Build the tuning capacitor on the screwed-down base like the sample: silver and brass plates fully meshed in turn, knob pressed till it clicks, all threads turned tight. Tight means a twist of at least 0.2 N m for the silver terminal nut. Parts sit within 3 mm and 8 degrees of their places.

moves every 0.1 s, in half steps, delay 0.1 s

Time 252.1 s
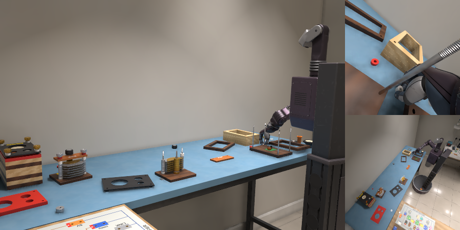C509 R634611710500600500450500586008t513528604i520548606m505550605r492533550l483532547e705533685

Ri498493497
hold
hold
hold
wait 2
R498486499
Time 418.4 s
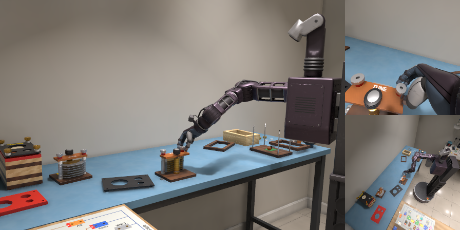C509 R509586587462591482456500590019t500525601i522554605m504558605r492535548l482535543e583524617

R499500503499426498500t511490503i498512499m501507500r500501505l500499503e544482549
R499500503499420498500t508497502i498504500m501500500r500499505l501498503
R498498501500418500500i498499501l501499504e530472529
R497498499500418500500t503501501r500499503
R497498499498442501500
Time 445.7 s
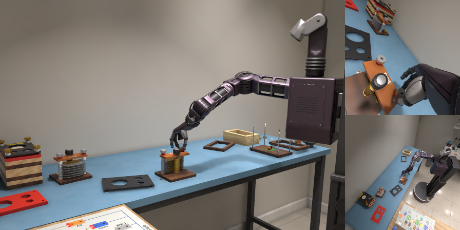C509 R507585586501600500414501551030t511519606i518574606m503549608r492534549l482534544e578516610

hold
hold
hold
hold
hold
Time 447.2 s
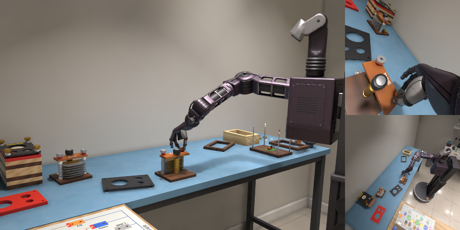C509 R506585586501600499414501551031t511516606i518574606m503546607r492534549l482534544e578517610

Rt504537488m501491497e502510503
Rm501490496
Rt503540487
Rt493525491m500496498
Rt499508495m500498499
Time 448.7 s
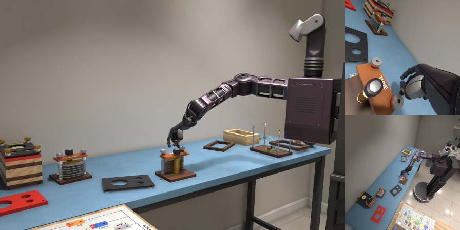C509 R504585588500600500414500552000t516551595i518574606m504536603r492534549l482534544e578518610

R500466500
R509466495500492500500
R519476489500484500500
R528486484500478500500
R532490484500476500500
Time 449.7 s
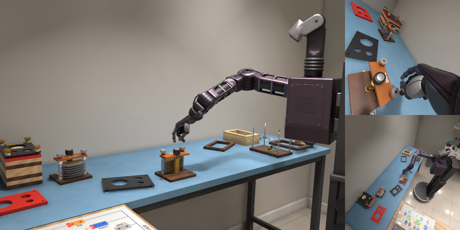C509 R510578585500600500407500536000t516551595i518574606m504536603r492534549l482534544e583512616

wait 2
R497500499
R497502502
hold
R500500500
hold
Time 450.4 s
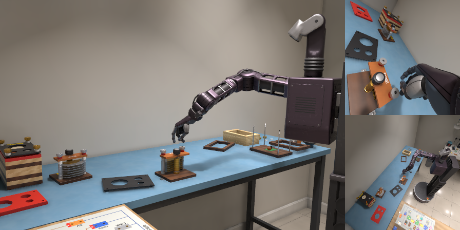C509 R509578586500600500407500536000t516551595i518574606m504536603r492534549l482534544e583513616

hold
Rt501488508i500496500m499508502
Rt502470510i500491500m499512501
Rt502461509m499512500
Rm500512500
Rm500515502
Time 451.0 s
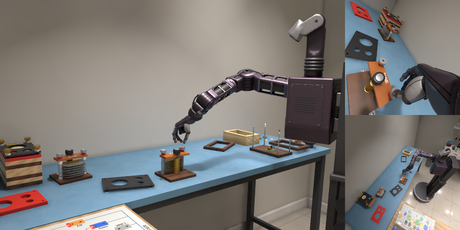C509 R509578586500600500407500536027t518517605i518566606m504549603r492534549l482534544e583513616

Rm500516502
Rm500512501
hold
hold
hold
hold
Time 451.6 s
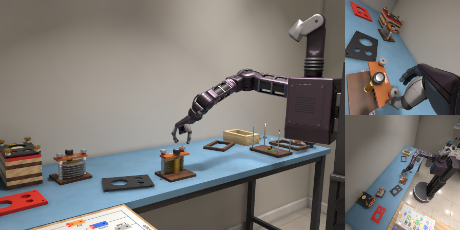C509 R509578586500600500407500536042t518511605i518565606m504565605r492534549l482534544e583513616

hold
R501512497
R500526500
R500532500e497516499
R500528500e495510496
R502518499e496510497
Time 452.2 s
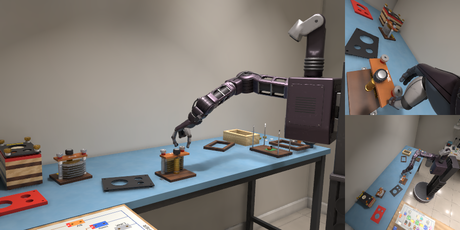C509 R509584586500600500407500536042t518511605i518565606m504565605r492534549l482534544e582516616

Re501506502
hold
hold
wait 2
Rt500514500i500488500m500487500
Rt501529497i500481497m500481495
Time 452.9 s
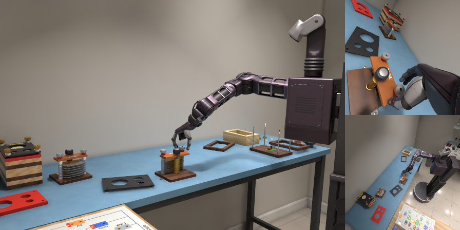C509 R509585587500600500407500536037t518513605i518563606m504563605r492534549l482534544e582517616

Rt503541488i500478493m500479491
Rt503535486i499478491m501480489
Rt503545471i498479490m501481488
Ri498480490
Ri496481489
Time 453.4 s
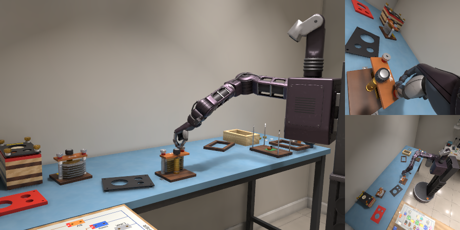C509 R508586587500600500407500536000t526546598i524549603m503548601r492534549l482534544e582517616

Ri493481489
Rt496524479i496481489
hold
Rt497518483i498481489
Ri498481489
R508494493
R500490496i498481489
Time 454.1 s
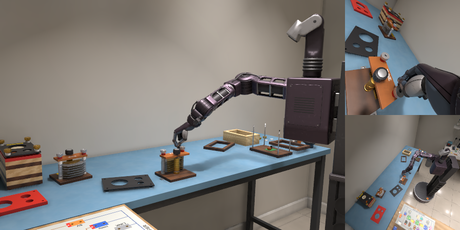C509 R508586587500600500407500536000t526554593i519549602m504548601r492534549l482534544e582517616

R495484498
R495474496i498481488
R501466493i499482488m500489491
R509470491i499482488
R512482489i499483487
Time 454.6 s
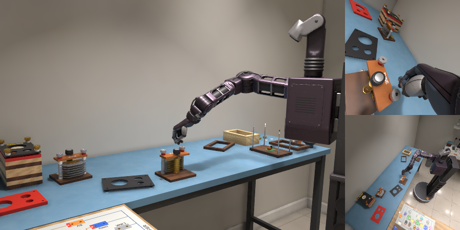C509 R508580587500600500407500536000t526557590i517542597m504534591r492534549l482534544e583514616

R509492491i499486488
Ri499487488
Ri499487487
hold
Rt492504499i499493499m501496502
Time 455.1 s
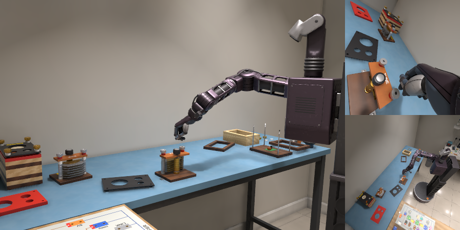C509 R509578586500600500407500536000t527560587i517538591m504533590r492534549l482534544e583513616

Rt487477516i500510508m500518512
Rt486463518i500519509m500519513
Rt487464516i500521507
Rt488465510i500522506m500518504
Rt491473504i501518504m499516502
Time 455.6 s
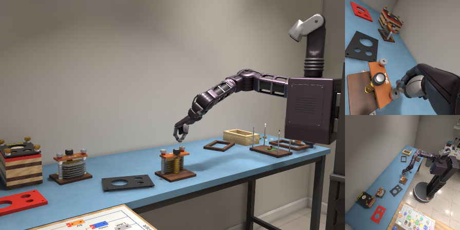C509 R509579586500600500407500536009t518532603i517556602m504551603r492534549l482534544e583513616

Ri500512502
Ri500509502
Ri500506501
hold
hold
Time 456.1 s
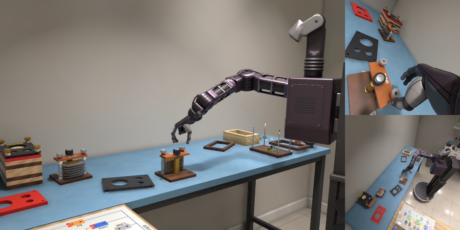C509 R509579586500600500407500536045t513512604i517574605m503566605r492534549l482534544e583513616

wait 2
R501512497
R501526497
R501532497e496514497
R502528499
R502518499
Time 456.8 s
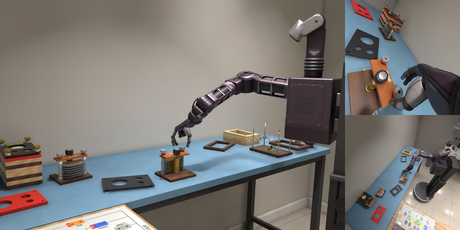C509 R509584585500600500407500536045t513512604i517574605m503566605r492534549l482534544e582516615

hold
hold
R501498497
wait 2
Rt500514500m500487500
Rt501527498m500483498
Rm501483497
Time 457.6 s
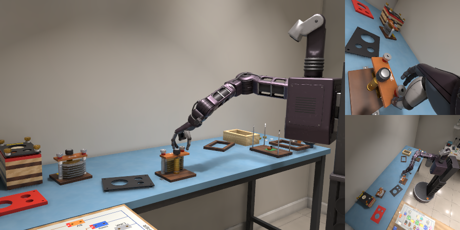C509 R509585586500600500407500536030t512523605i517574605m503556605r492534549l482534544e582517615

Rt502520497m501482494
Rt503530490m501481492
Rt504540482
Rt503544478
Rt500544476
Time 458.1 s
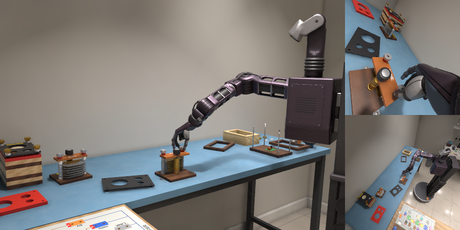C509 R509585585500600500406500535020t518533605i517574605m500556606r492534549l482534544e582516615

Rt496542474
Rt493512488
Rt497483511m503487493
Rt500474516
R505496493t499462518i502485500m503504500r500499506l500499505
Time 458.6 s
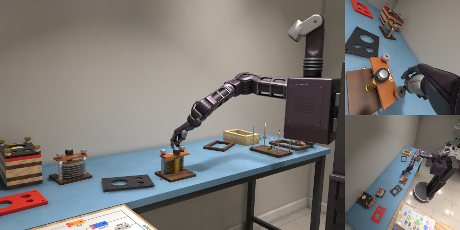C509 R508585586500600500407500536000t513557594i517575605m502549604r492534549l482534544e582516615

R502480495t500458511i502489500m504518501
R499464494498500501500t499457508i502492500m504521501
R502468499493502504500t499457505m503515501
R498478505483504507500t500483500m500502500r500500501l500500501
R505488509465508515500t500499500m499497500
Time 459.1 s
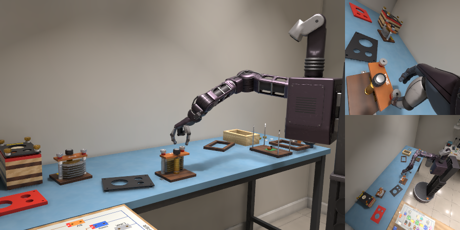C509 R508579586497600494407499537046t513507604i520564605m507568605r492533555l482533549e584514617

R512494509452510520500t500507500m499496500e550530561
R516498507453510519500e549536555
R512498505465508515500e538534538
R505500502480504509500e524522523
hold
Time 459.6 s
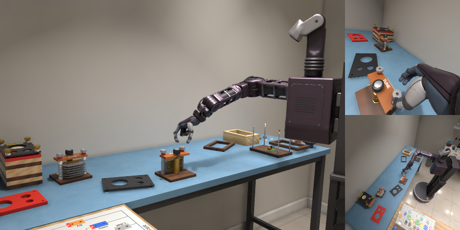C509 R510578587482591463410500544037t513514604i520564605m506564605r492533555l482533550e594522629

hold
hold
hold
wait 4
R501514497
R501528497
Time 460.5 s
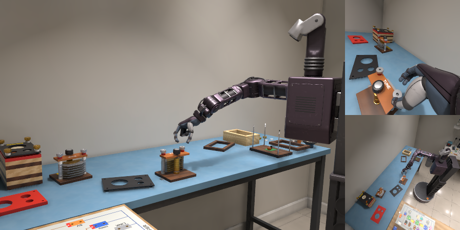C509 R509578587482591462410500544037t513514604i520564605m506564605r492533555l482533550e594523629

R501536497
R501534497
R501520497
hold
hold
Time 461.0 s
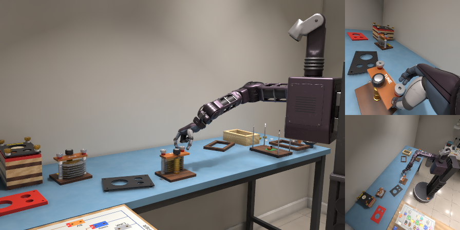C509 R510586587482591462410500544037t513514604i520564605m506564605r492533555l482533550e594528629

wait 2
R501500497t500504500i500495500m500495500
hold
Rt500504500i500495500m500495500
Rt500504500i500495500m500495500
Rt500504500i500495500m500495500
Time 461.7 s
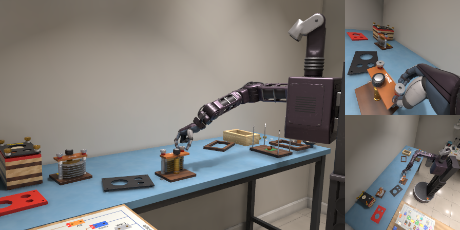C509 R510586587482591462410500544027t513518604i520558605m506558605r492533555l482533550e594528629

Rt500504500i500495500m500495500
Rt499504500i500495500m500495500
R501498497t499504500i500499500m499500500
R502498499t500501499i500498499m500498499
R503498501t502521493i498488496m499489495r500501499l501500499
R504498503t505539480i496478491m499479489r500500498l501500498
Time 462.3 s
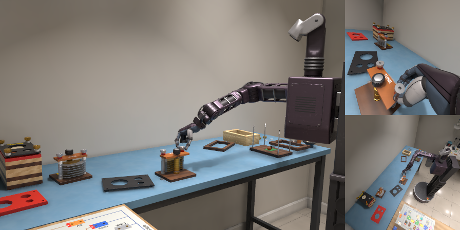C509 R510586587482591462410500544019t513523604i520554605m505554605r492534555l482533550e594528629

R505498504t508548467i495471486m498474484r500500497
Ri497471485l501500498
Ri499470484r500500498l500500498
Ri496471485r500500498
Rm498475485r500500498l500500498
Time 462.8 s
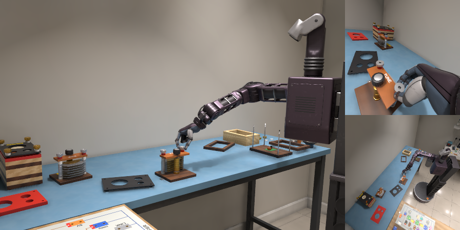C509 R510586588482591462410500544015t514525604i521554605m505551604r492533552l482533547e594528629

R503498501500502500500m498477487r500500498
R504498503500508500500t505546466m499480489r500500498l500501498
R505498504500516500500e500500500
R507498505500520500500
R508498507500518500500t506545467i494470484r500501499l500501499
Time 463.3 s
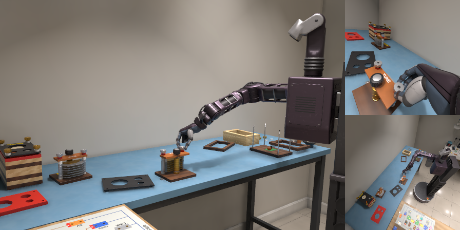C509 R510586588478591464414500551014t514526604i522554606m504550604r492533549l482534544e594528629

R507498508500512500500
Rt506544468i493468482m500482491l500501499
Ri493467482m500489495r499501499l500501499
Rt509533474i495473486m499483491
R507496484t507532475i496478488m499483492
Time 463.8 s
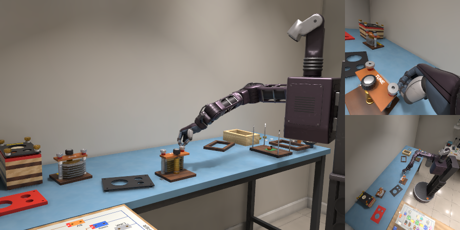C509 R510586591476591466418500557000t513540599i519544603m505543600r491535548l482535543e595529630

R507496492t505522486i498488494m499492497r500500501l500500501
R503498501t501496501i500507500m500511503r500499505l500499503
R501494506t499469507i502520501m500524506r500499504l501498504
R501488506t499465508i501521502m502528507l501498505
R500482504t499472505i500516501m502519503r500500502
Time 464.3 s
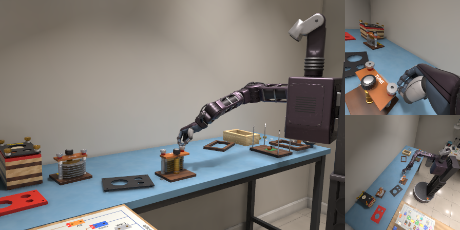C509 R511585592476591465417500556012t513531603i520556605m504555604r491534552l482534546e595528630

R501476502l500499503
R500462500r500500502
R501450497r500500502
R505446497e506458503
R511448499e509456504
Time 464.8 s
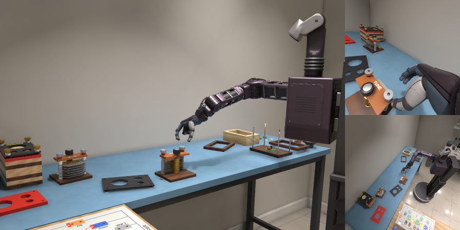C509 R511575593476591465417500556044t512511605i520567605m505568605r491534555l482532550e597521631

R516456500504492500500r500500501
R520462503508482498500
R531460503513464495500
R544454505521448493500
R557454507526440492500
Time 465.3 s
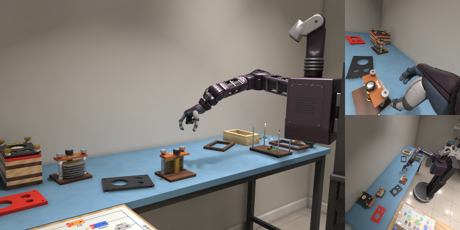C509 R518564594487594470406498535044t512511605i520567605m505568605r491534555l482532550e603511634

R559458508524440493500
R550466504519450494500
R536476503514464497500
R518488499508480498500e514488504
hold
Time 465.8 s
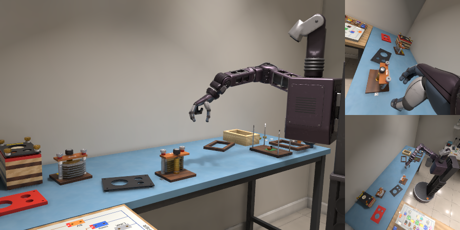C509 R530556597500598482400499497044t512511605i520567605m505568605r491534555l482532550e612505637

hold
R501500497
hold
hold
hold
hold
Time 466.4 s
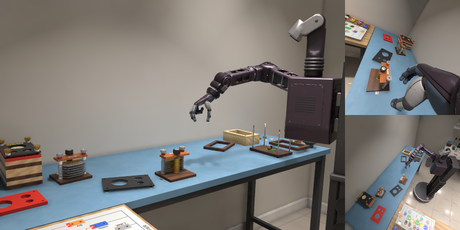C509 R530556597500598482400500496044t512511605i520567605m505568605r491534555l482532550e612504637

hold
hold
hold
hold
hold
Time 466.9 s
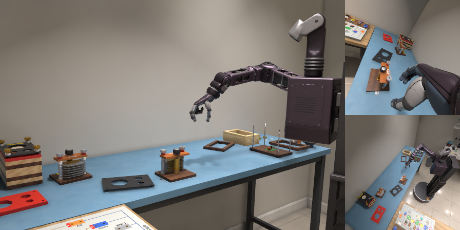C509 R530556597500598482400500496044t512511605i520567605m505568605r491534555l482532550e612504637

done
